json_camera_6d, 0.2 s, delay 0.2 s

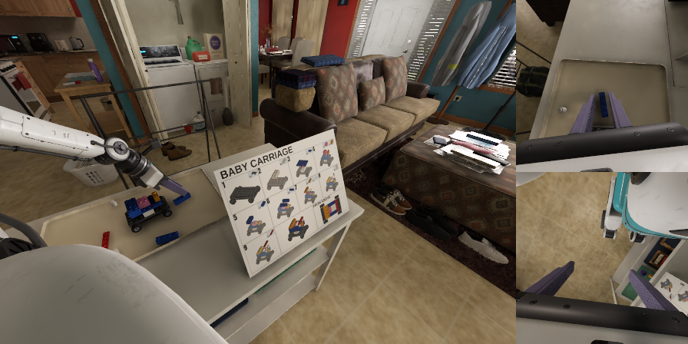R 250 224 110, 0 79 62, -82 -36 45, 128. L -285 65 685, 34 45 82, 73 42 -54, 31. Base. Head 35 38. Camera 530, 0 -79 -62
{"right": {"position": [0.250, 0.224, 0.110], "rotation": [-0.574, 0.504, -0.645, -0.819, -0.355, 0.451], "gripper": 0.128}, "left": {"position": [-0.285, 0.065, 0.685], "rotation": [0.591, -0.785, 0.187, 0.730, 0.421, -0.539], "gripper": 0.031}, "base": [0.000, 0.000, 0.000], "head": [0.611, 0.663]}

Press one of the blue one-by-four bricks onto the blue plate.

{"right": {"position": [0.250, 0.224, 0.110], "rotation": [-0.574, 0.504, -0.645, -0.819, -0.355, 0.451], "gripper": 0.128}, "left": {"position": [-0.285, 0.080, 0.699], "rotation": [0.590, -0.784, 0.194, 0.735, 0.421, -0.532], "gripper": 0.031}, "base": [0.000, 0.000, 0.000], "head": [0.610, 0.663]}
